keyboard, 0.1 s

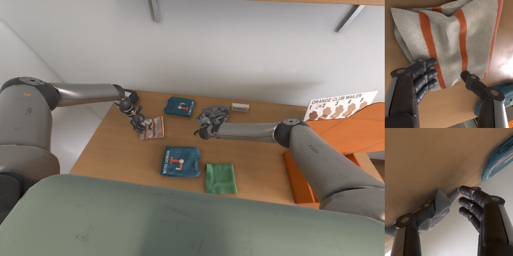R 92 719 529, 9 59 80, -73 -50 46, 36, tips 0 -27 145, 23 27 147, 0 27 147, -23 26 147. L -303 721 452, 28 95 -12, 95 -29 -9, 43, tips 0 32 145, 23 -30 146, 0 -29 147, -23 -29 147. Base. Head 7 57. Camera 1573, 0 84 54, 100 0 0

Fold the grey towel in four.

R> w1 z3 ring 0 2 0 L> a1 s1 x1
